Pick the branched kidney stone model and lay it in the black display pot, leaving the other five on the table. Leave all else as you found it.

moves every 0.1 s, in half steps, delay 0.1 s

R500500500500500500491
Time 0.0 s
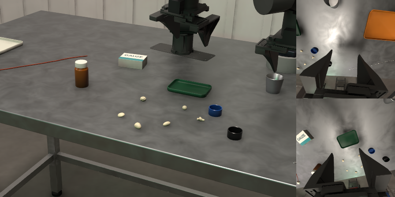C525 R530579502501600501584500446075 L578585468500600501583500445075

R502506483498490501500 L512498493
R505518459496476500490 L531496486
R508530427496464500500 L559492475
R511540403493458499490 L584486462
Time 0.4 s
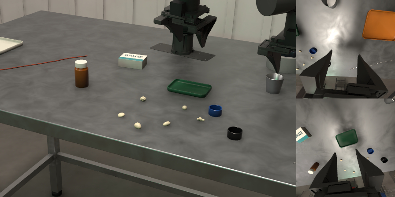C525 R530581497501600499589499454056 L582585466501600501583500445075

R512546391493458499500 L593484457
R510550388496458500491 L588486461
R510552388496456500500 L572490470
R513558389497456499491 L554494478
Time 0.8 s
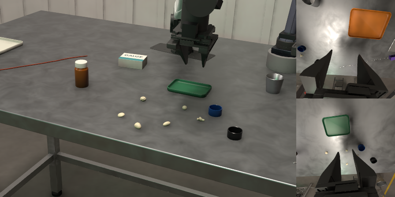C525 R531589479501600495597498477037 L596583459501600501584500445075

R514562399497456499500 L535496485
R514568413497458499500
R513568436500466500500
R510562460
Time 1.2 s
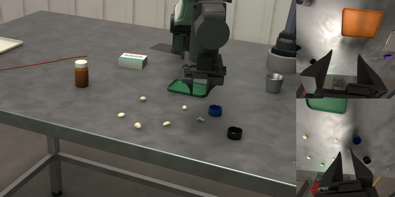C525 R533597463502599490600498498028 L600582457501600501584500445075

R508548482 L504498500
R506534494
hold
hold
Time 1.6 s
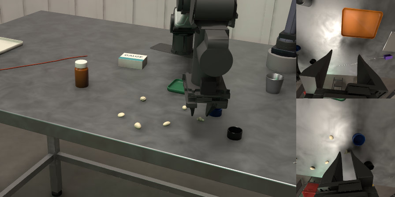C525 R533605459502600491600498503028 L600582457501600501584500445075

hold
hold
hold
R507500496499498498500
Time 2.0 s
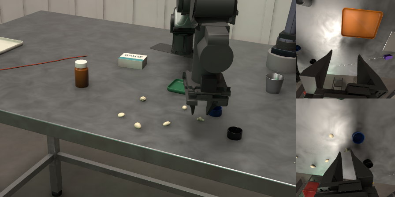C525 R533605459502600492600498503028 L600582457501600501584500445075

hold
hold
R507504496497498499500
R508508493496496497500
R509512495496496497500
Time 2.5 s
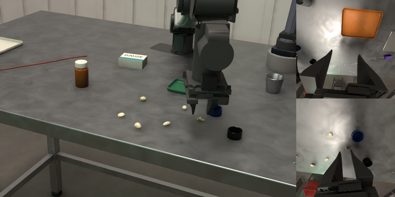C525 R533606459503600492600498503028 L600582457501600501584500445075

R510510497
R510504497
R509496495
R506492494
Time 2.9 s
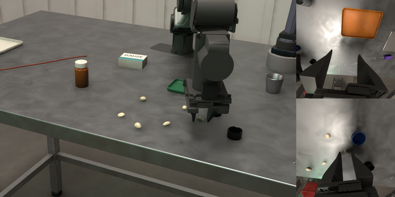C525 R534609459503600492600497504028 L600582457501600501584500445075

hold
hold
R506492494495498498485
hold
hold
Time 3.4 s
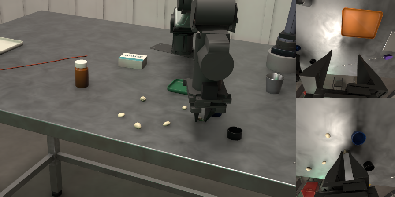C525 R534609459503600492600497504016 L600582457501600501584500445075

R507492496496498497496
R507482496492498498500
R509466495483500498500
R509440488474500498500
R516412475465500498500
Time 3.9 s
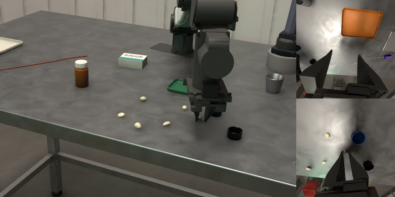C525 R534608459503599489600497504016 L600582457501600501584500445075

R533414455463500499500
R554450441468500499500
R567484439472500499500
R568482436470500498500
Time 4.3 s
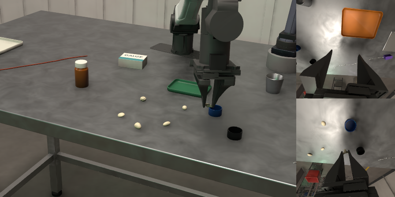C525 R538597453503596472600498504016 L600582457501600501584500445075

R557488442472500499500
R543508454
R531524469493500499500
R520532482500500500500
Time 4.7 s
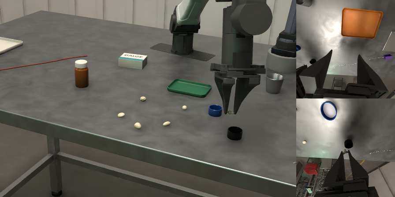C525 R548596444504591459600498505016 L600582457501600501584500445075

R510528490
hold
hold
hold
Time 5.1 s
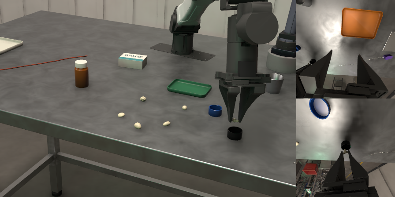C525 R549599443504591460600498505016 L600582457501600501584500445075

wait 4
R507520496501502502500
R508532498
R508536498
R507536501501502502500
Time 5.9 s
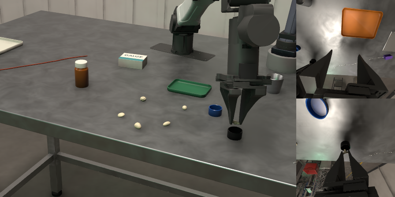C525 R550602442503591459600498504016 L600582457501600501584500445075

R504524500
R506514499
R506510499498500501500
hold
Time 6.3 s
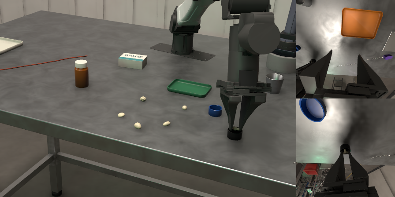C525 R550603443503591459600499504016 L600582457501600501584500445075

R504508500
hold
hold
R504508500500500500510
R504508500500500500504
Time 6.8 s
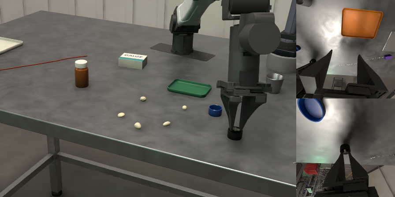C525 R550604442503591459600499504016 L600582457501600501584500445075

R505502502
R505476502497500499500
R505446504493500499521
R503424514
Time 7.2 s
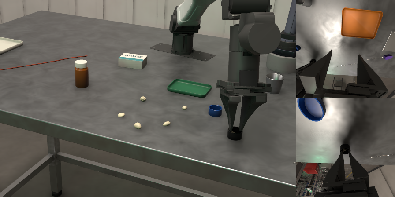C525 R550603443503591459600499504017 L600582457501600501584500445075

R501408522493500499539
R498410535497500499500
R497420545502500499540
R498436547503500501540
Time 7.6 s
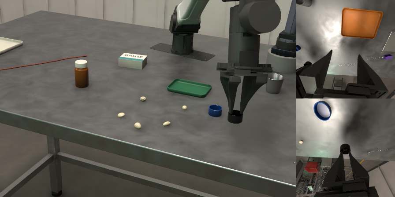C525 R549592447503591458600499504018 L600582457501600501584500445075

R500452541500500500540
R498470530500500500540
R501482518500500500540
R504488507500500500540
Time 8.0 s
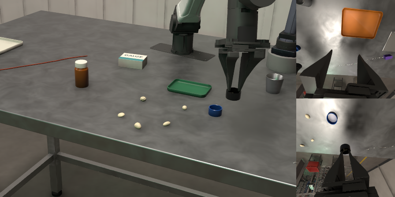C525 R548585452503591459600499504018 L600582457501600501584500445075

R503490505500500500540
R503488505498500501540
R503488501497500499540
R503488501497500499540
R504488503497500499540
R504488503497500499540
R504490503497500499540
R503490501497500499540
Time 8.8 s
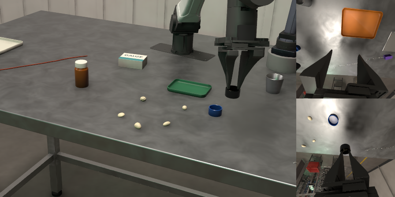C525 R548585453502592460600499504018 L600582457501600501584500445075

R503488501497500499540
R503488501497500499540
R503488501497500499540
R504488500497500499540
R504488500497500499540
R503488501497500499540
R503488501497500499540
R503488501497500499540
R503488501497500499540
R504488500497500499540
R504488500497500499540
R503488501497500499540
R503488501497500499540
R503488501497500499540
R503488501497500499540
R504488500497500499540
R504488500497500499540
R503488501497500499540
R503488501497500499540
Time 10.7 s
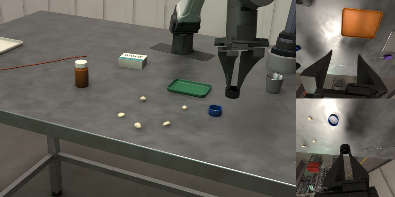C525 R548585453502592460600499504018 L600582457501600501584500445075

R503488501497500499540
R503488501497500499540
R504488500497500499540
R504488500497500499540
R503488501497500499540
R503488501497500499540
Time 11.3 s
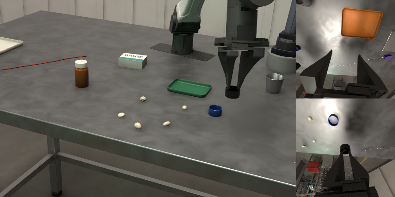C525 R548585453502592460600499504018 L600582457501600501584500445075

R503488501497500499540
R503488501497500499540
R504488500497500499540
R504488500497500499540
R503488501497500499540
R503488501497500499540
R503488501497500499540
R503488501497500499540
R504488500497500499540
R504488500497500499540
R503488501497500499540
R503488501497500499540
R503488501497500499540
R503488501497500499540
R504488500497500499540
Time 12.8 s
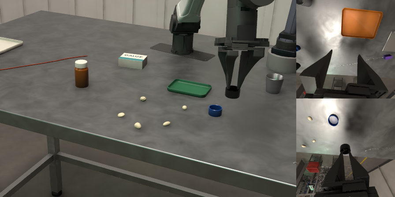C525 R548585453502592460600499504018 L600582457501600501584500445075

R504488500497500499540
R503488501497500499540
R503488501497500499540
R503488501497500499540
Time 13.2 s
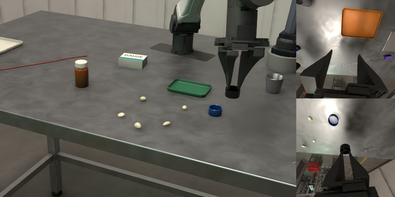C525 R548585453502592460600499504018 L600582457501600501584500445075

R503488501497500499540
R504488500497500499540
R503488501497500499540
R503488501497500499540
R504488500497500499540
R503488501497500499540
R503488501497500499540
R503488501497500499540
R503488501497500499540
R504488500497500499540
R503488501497500499540
R503488501497500499540
R503488501497500499540
R503488501497500499540
R504488500497500499540
R503488501497500499540
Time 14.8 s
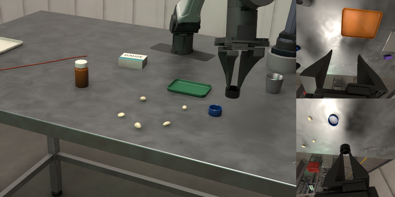C525 R548585453502592460600499504018 L600582457501600501584500445075

R503488501497500499540
R503488501497500499540
R503488501497500499540
R503488501497500499540
R503488501497500499540
R504488500497500499540
R503488501497500499540
R503488501497500499540
R503488501497500499540
R503488501497500499540
R503488501497500499540
R503488501497500499540
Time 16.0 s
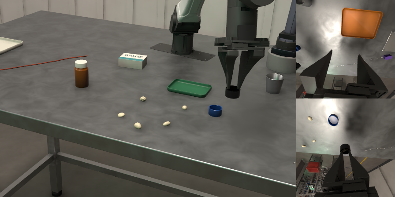C525 R548585453502592460600499504018 L600582457501600501584500445075

R503488501497500499540
R503488501497500499540
R504488500497500499540
R503488501497500499540
R503488501497500499540
R503488501497500499540
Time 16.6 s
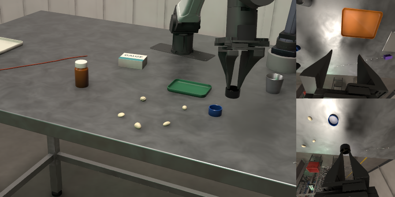C525 R548585453502592460600499504018 L600582457501600501584500445075

R503488501497500499540
R503490501497500499540
R503490501497500499540
R503490501497500499540
R503490501497500499540
R504488500497500499540
R503488501497500499540
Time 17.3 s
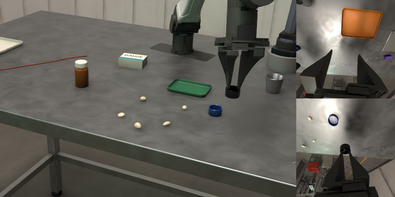C525 R548585453502592460600499504018 L600582457501600501584500445075

R503488501497500499540
R503488501497500499540
R503490501497500499540
R503490501497500499540
R503490501497500499540
R503490501497500499540
R503490501497500499540
R504488500497500499540
R503488501497500499540
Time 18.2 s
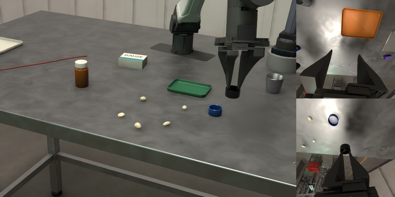C525 R548585453502592460600499504018 L600582457501600501584500445075

R503488501497500499540
R503488501497500499540
R503490501497500499540
R504494498497500499540
R502508487497502499540
R504522478499500498540
R506534469499500498540
R509544461500500500540
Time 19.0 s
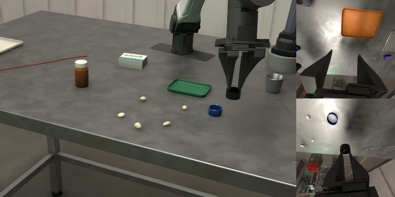C525 R548587451503591459600499503018 L600582458501600501584500445075

R508550459497498499540
R503554460497500499540
R505558468499498498540
R505558475502498499540
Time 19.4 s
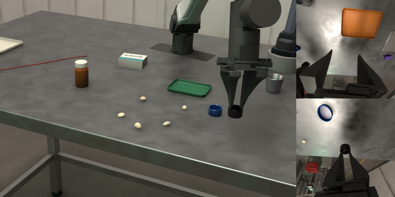C525 R549596445503591459600499503018 L600582457501600501584500445075

R504552482503500501540
R503540485503500501540
R500520487497500499540
R500504487495500498540
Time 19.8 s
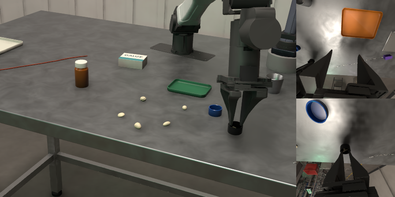C525 R549602443503592460600499504018 L600582457501600501584500445075

R502502492496500500540
R502504499498500501540
R498502501500500500540
R497498499499500498540
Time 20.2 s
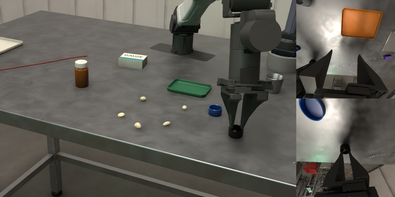C525 R549603442503591459600499504018 L600582457501600501584500445075

R502496499497500499540
R502496499497500499540
R497496499498500501540
R499490498497500499540
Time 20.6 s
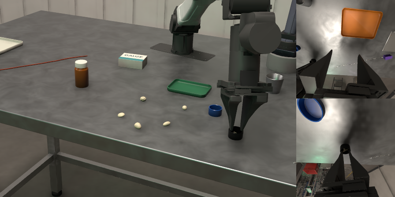C525 R549603442503591458600498504018 L600582457501600501584500445075

R499490498497500499540
R502490499497500499540
R497490499497500499540
R499490498497500499540
R502492499497500499540
R502490499497500499540
R497490499497500499540
R497490499497500499540
R502492499498500501540
R502492499500500500540
R497492499499500498540
R501494497497500499492
hold
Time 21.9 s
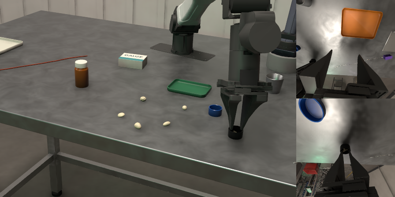C525 R549603443503591459600498504016 L600582457501600501584500445075

R499496498498500501504
hold
R497480499497500499500
R497456499495500498500
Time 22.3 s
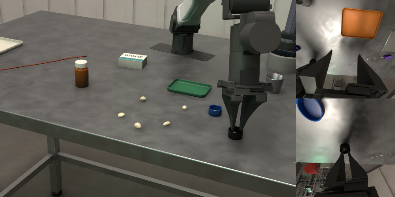C525 R550603442503591458600498504014 L600582457501600501584500445075

R501434506493500499520
R498414517
R492408527495500498521
R494412540500500500500
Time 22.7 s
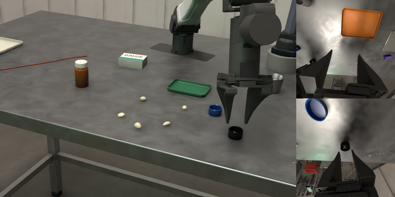C525 R549596444503590457600498504045 L600582457501600501584500445075

R493430547503500501521
R492446545
R493460533
R492474523500500500500
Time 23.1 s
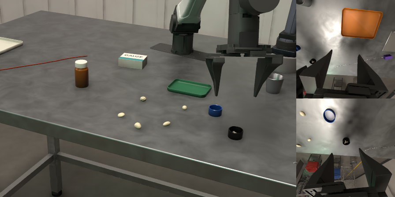C525 R549587450503591458600498504075 L600582457501600501584500445075

hold
hold
hold
hold
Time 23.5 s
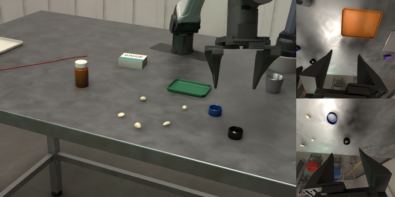C525 R548585452503591459600498504075 L600582457501600501584500445075

hold
hold
hold
hold
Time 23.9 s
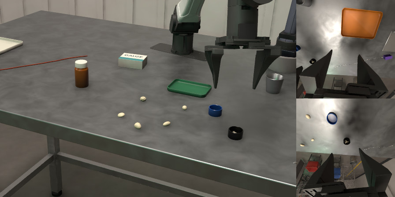C525 R548585452503591459600498504075 L600582457501600501584500445075

hold
hold
hold
hold
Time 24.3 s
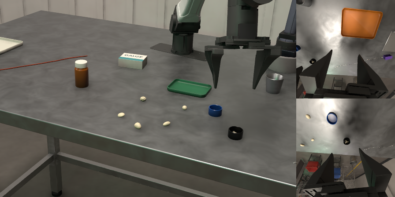C525 R548585452503591459600498504075 L600582457501600501584500445075

done
